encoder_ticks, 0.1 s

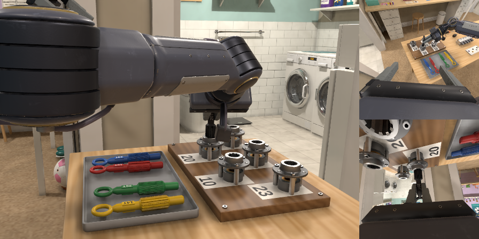R joints 21 84 68 56 140 -51 116, 669 36 117, 16 82 -55, -98 20 1, 12. L joints -3 -19 -10 129 22 28 119, 399 224 318, 70 -37 -62, -48 -88 -2, 110. Torso joints 497. Camera 409 -646 288, 26 93 -24, 96 -27 1
2283,3007,2822,2684,3635,1472,3371,12,2017,1832,1935,3514,2294,2367,3402,110,497

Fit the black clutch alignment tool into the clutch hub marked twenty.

2282,3008,2820,2684,3634,1472,3372,30,2017,1832,1935,3514,2294,2368,3403,110,497
